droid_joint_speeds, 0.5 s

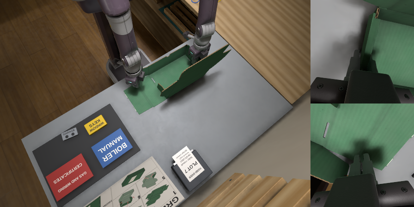R joints -1 49 24 96 3 10 -39, 429 -182 853, 1 1 -100, 61 -79 0, 8. L joints -7 69 -6 99 -11 14 17, 496 149 849, 8 4 -100, -2 -100 -4, 14. Torso joints 798. Base. Camera 777 -340 1607, -26 22 -94, 58 81 3

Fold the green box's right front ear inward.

[0.06, -0.69, 0.99, 0.05, -0.39, -0.33, -0.89, 0.75, 0.00, 0.02, -0.10, 0.07, 0.01, 0.01, -0.01, 0.92, -0.010, 0.000, 0.000, 0.000]
